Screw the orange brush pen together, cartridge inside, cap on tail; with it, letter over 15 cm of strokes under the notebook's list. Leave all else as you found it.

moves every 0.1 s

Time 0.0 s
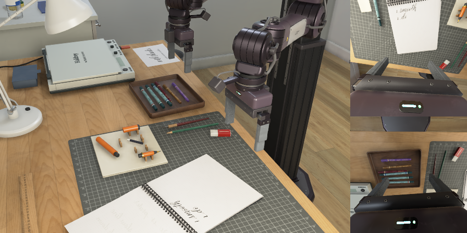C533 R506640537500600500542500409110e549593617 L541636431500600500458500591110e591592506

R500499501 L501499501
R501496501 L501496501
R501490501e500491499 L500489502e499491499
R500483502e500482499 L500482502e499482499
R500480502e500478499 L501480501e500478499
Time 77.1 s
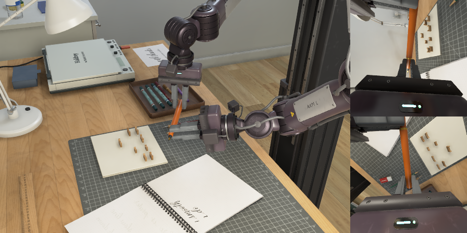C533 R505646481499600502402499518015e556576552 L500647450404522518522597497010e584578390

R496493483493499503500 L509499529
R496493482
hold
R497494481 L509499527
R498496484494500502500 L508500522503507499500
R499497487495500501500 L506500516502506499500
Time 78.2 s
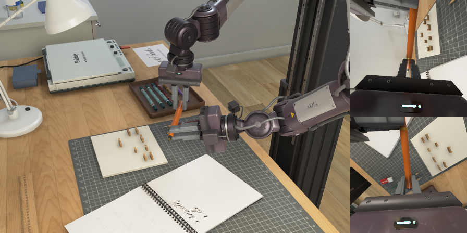C533 R506647481500600500402500519015e558576551 L500647450404523519522597496010e584577389

R501501502
hold
hold
hold
R501500502501500500540
R501500502501500500540
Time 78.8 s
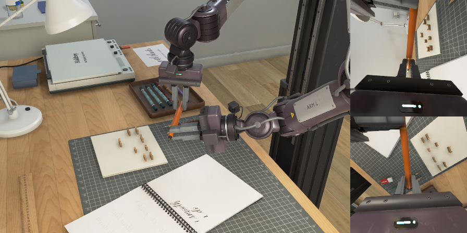C533 R506647480500600500402500519015e558576550 L500647450404523519522597495010e584577389

R501500502501500500540
R501500502500500500540
R501500502500500499540
R501500501501500500540
R501500501501500500527
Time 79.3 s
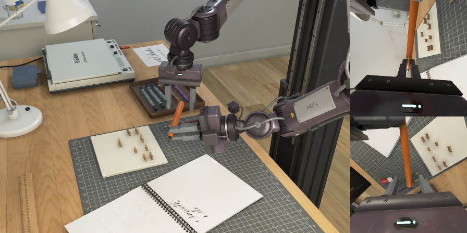C533 R506647481500600500402500519055e558576550 L499647449404523518522597495010e584577389

R501500501500500500500
hold
hold
R501499500
Re499498504
hold
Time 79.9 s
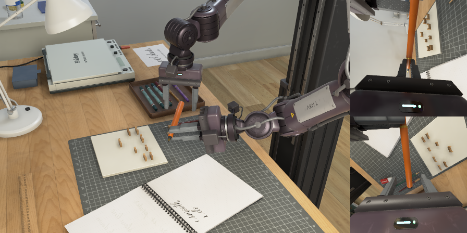C533 R506647481500600500402500519066e558575551 L499647449404523518522597495010e584577389

Re500499505
hold
L501500500
R501497500 L501501498502500500500
R501494500 L501503494505499498500
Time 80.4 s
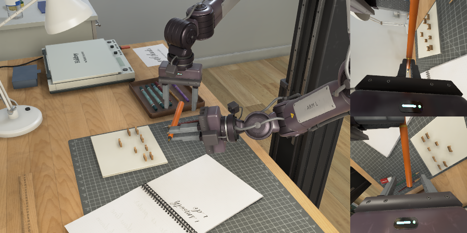C533 R506647481500600500402500519066e558575553 L499647449404523518522597496010e584578389

R501488500 L500510484511497493500
R502484499499499500500 L500517474519494489500
R504489493497496499500 L502523465528490485500
R507499485494492497500 L506525459534487481500
R513513474489486495500e532500467 L513522459536484479500
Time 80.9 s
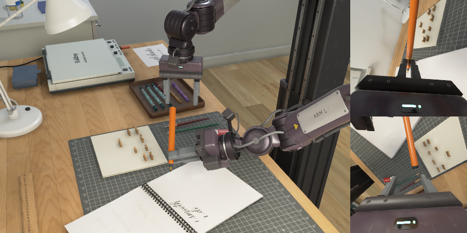C533 R507642477502600495401503513066e562575550 L500657433409538517542581540010e587573381

R517525464484481495500e534499455 L520517463535481479500
R521532459481477495500e528498448 L529510470534479480500
R522534456479476496500e516499448 L536503477533477480500
R520532458478478498500e499504463 L539498483529477482500
R518529463479481499500e484509480 L538497488525479484500
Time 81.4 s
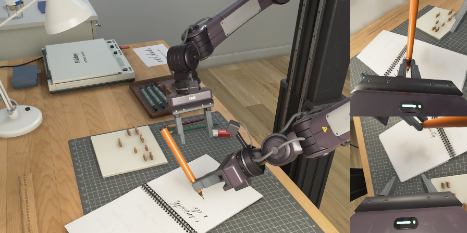C533 R517659454518592465405507469066e572575525 L516662417423562515534521591010e598561369

R513526474484486500500 L528502493517485489500
R507522484490492500500 L516508497510490494500
R503516493495496500500 L508509500505495497500
R501509499 L503506500
L500503500
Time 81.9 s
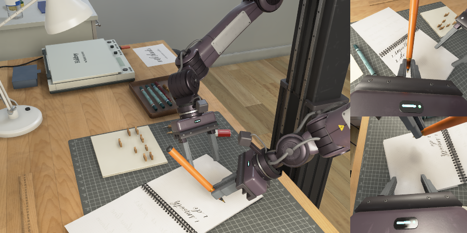C533 R521670445525585452411500455066e564579521 L525665414429569514520500598010e602558368

L500500501
hold
R500500501
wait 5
L501500502
hold
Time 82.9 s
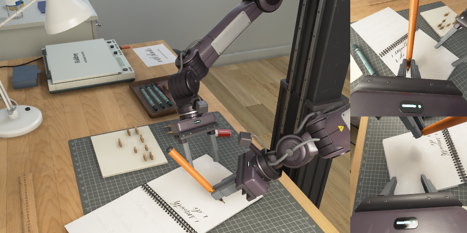C533 R521670445524585453411500455066e564579521 L525665414429568514520500598010e602558368

R501499502
L500499501
hold
R500500501
R500503501 L500501501
R499506500 L500502501
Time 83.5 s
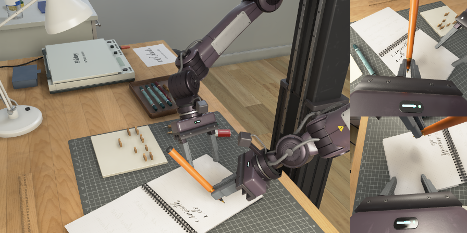C533 R521670446524585453411500455066e564579521 L525666414429568514520500598010e601558368

R499507500500500501500 L500503501
R500506500 L500503501
R500504500 L500503501
R500502501 L500502501
R501503503 L500502501e496501499
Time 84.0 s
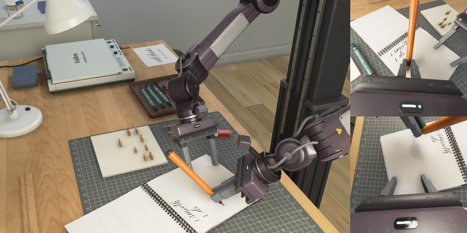C533 R521673445524585453411500455066e562579521 L524667414428568514520500598010e601559369

R502505504
hold
R502505504
hold
hold
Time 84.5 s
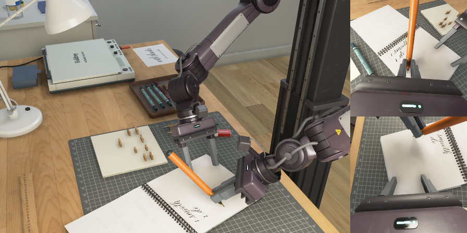C533 R521673445524584452411500455066e562579521 L524668414428568514520500598010e600559369

L494500496
L488500491
L485500489
L489500494
L496500505
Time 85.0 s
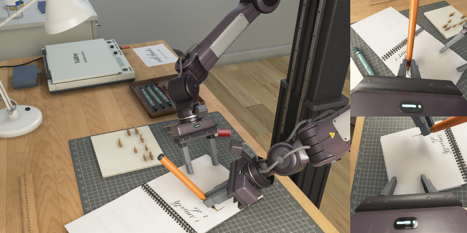C533 R521673445524584452411500455066e562579521 L519668411429569514520500598010e598559368

L504500518
L508500522
L506500518
L498500506
L489500494
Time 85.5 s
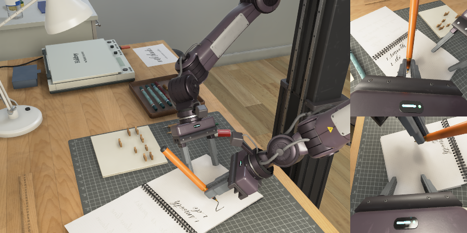C533 R521673445524584452411499455066e562579521 L521668418429569514520500598010e599562371

L485500489
L487500491
L489497498
L492495506
L494499510
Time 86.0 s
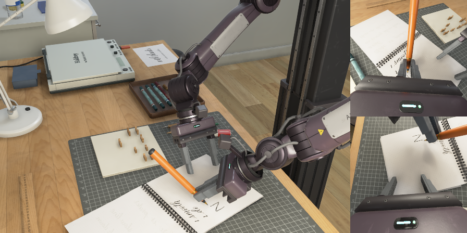C533 R521673445524584452411500455066e562579521 L514667416429569514520500598010e597562370

L495503509
L500502504
L506500500
L510500499
L510500501
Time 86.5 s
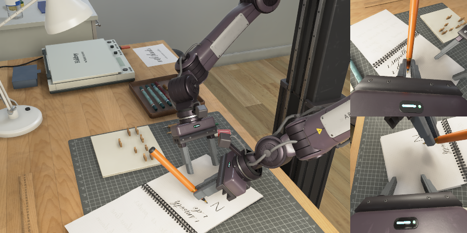C533 R521673445524584452411500455066e562579521 L515668417428568514520500598010e597563371

L510500505
L509500508
L506500510
L504500511
L501500510
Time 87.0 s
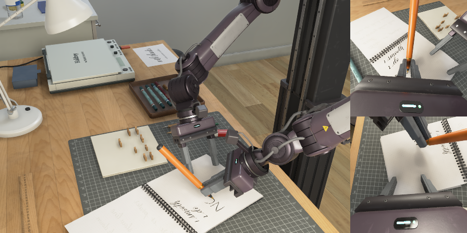C533 R521673445524584452411500455066e562579521 L519668421428568514520500598010e599563372

L497500509
L494500507
L491500505
L490500502
L489500498
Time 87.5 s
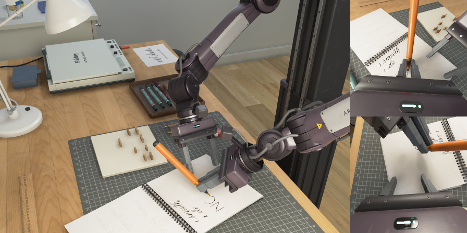C533 R521673445524584452411500455066e562579521 L516668423429569514520500598010e598565374

L490500494e493501496
L492500493
L495500491
L497500491
L501500492
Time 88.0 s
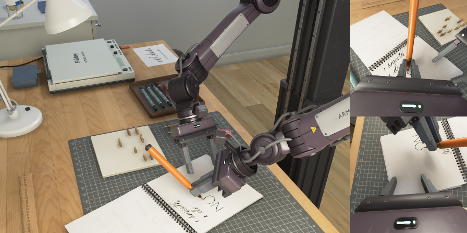C533 R521673445524584452411500455066e562580521 L513668419429568515520500598010e596564372

L503500494
L500497500
L495495506
L492498511
L494503513
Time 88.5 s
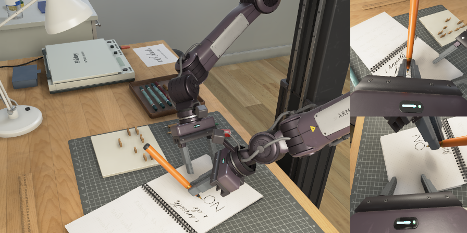C533 R521673445524584452411500455066e562580521 L511667420429568514520500598010e595564372

L502503515
L509501516
L512500516
L509500514
L498500506
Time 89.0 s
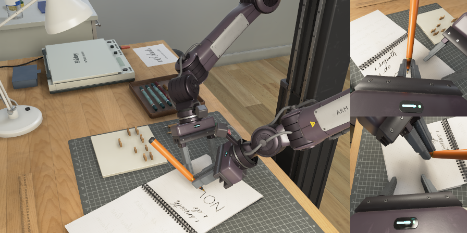C533 R521673445524584452411499455066e562580521 L514668427428568514520500598010e597567376

L488500498
L484500495
L487500497
L497500505
L506500512
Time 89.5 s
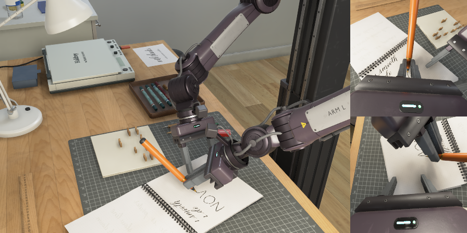C533 R521673445524584452411500455066e562579521 L509668427429569514520500598010e595568376

L510500515
L508500513
L496500505
L485500497
L482500494e489502497
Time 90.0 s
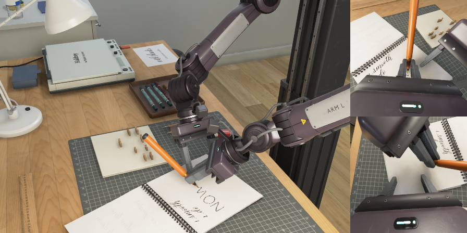C533 R521673445524584452411499455066e562580521 L509668430429568514520500598010e595569378

L485500494
L490497496
L495494499
hold
L500497501
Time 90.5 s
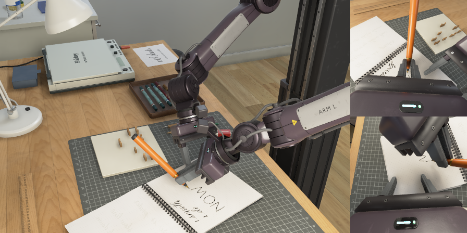C533 R521673445524584452411500455066e562579521 L504666428429569514520500598010e592569377

hold
hold
hold
R502502504
R502499504
R501491506 L500497502
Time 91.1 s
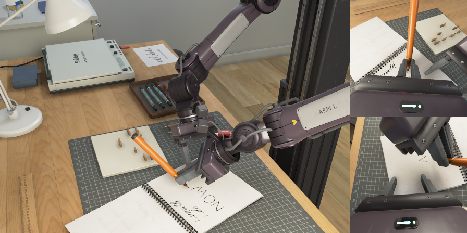C533 R521673446524585453411500455066e563579522 L504666428429568514520500598010e592569376

R500483509 L500493503
R498483520 L499488507502499498500
R495485533e510496509 L496487514505498495500
R492486546e508496510 L490491529509497489500
R490487554e506497509 L485496544513495484500
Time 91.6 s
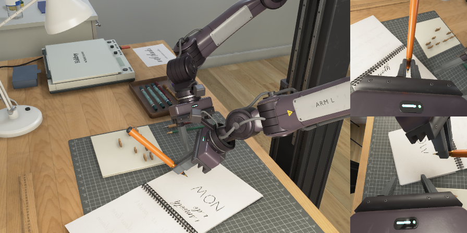C533 R519664460523585453411499455066e569577526 L502661435435573518516491598010e591569376

R489487559e502498508 L481499554515493479500
R489486560e496501511 L480501559516492476500
R489486559e489502528 L480500560515490475500
R489486559e483498552 L480500559514490475500
R490486559e480490566 L482500555511491476500
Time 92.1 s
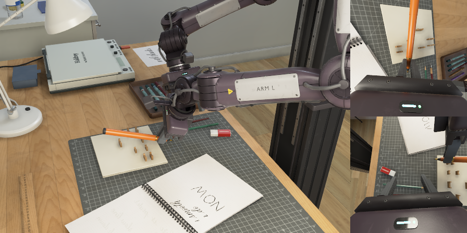C533 R513656492523585453411499455066e566576540 L491662467467589532488462592010e576582398

R490486557e479483566 L486501548509492479500
R492488548e482480555 L492506534506494485500
R495490536e486480542 L496511518503497491500
R497493521e490486526 L499510506
R499496509e493492514 L501507500
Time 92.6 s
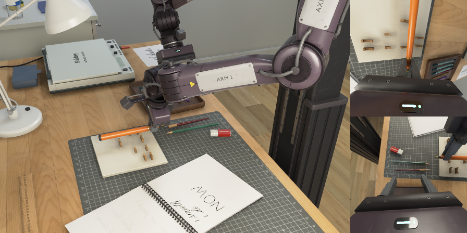C533 R509651516524585453411500455066e559566567 L486666483487591538470460586010e563583418

hold
hold
hold
R501500501
R501500500 L501500499
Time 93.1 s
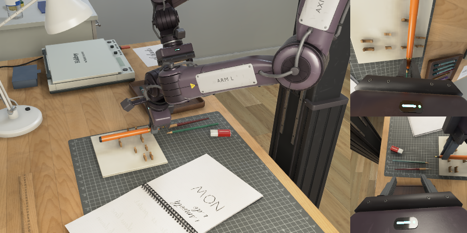C533 R509650517524585453411500455066e558565568 L486667483487591538470459586010e563583418

hold
hold
hold
R502500499
R502500498 L502500498
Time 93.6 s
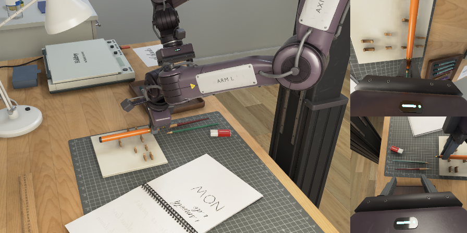C533 R509651517524585453411500455066e558565568 L486667483487591538470459586010e563583418

hold
R501499499 L501499499
hold
hold
L500502500501499500500
L500505499
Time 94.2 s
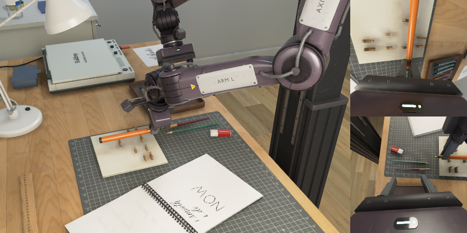C533 R509650517524585453411500455066e558565568 L486667483487591539469459586010e563583418

L501506498
L501505498
L501503499
L501502500
hold
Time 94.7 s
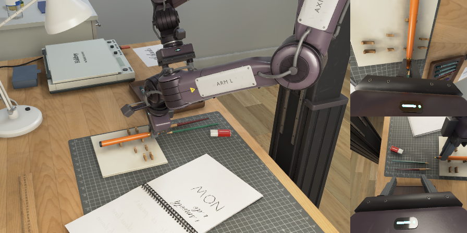C533 R509650517524585453411500455066e558565568 L486670482486591539469459586010e562583418

hold
hold
L501500499500500500514
hold
hold
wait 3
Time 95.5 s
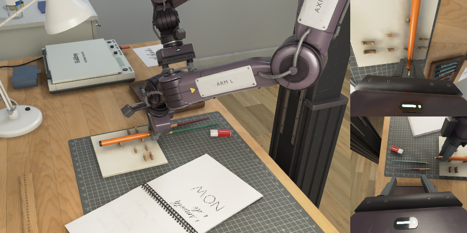C533 R509651517524585453411500455066e558565568 L486670482486591539469459586024e562583418

L501498499
L502496498
L503491496
L505484493
L510479490
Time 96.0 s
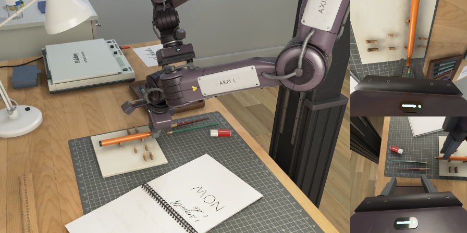C533 R509650517524585453411500455066e558565568 L487666481486591539469459586024e565584416

L516477487
L522474484
L529472481
L530472481
L526475483
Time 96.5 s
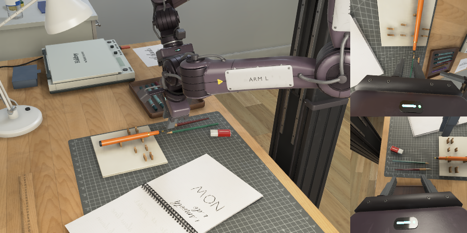C533 R509650517524585453411500455066e558565568 L499652471486591539469459586024e582583410

L519482488
L511491493
L505496497
hold
hold
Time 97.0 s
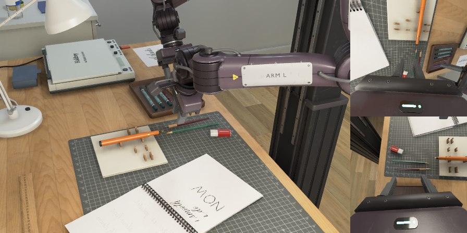C533 R509651517524585453411500455066e558565568 L504646468486591539469459586024e588582409

hold
hold
hold
hold
hold
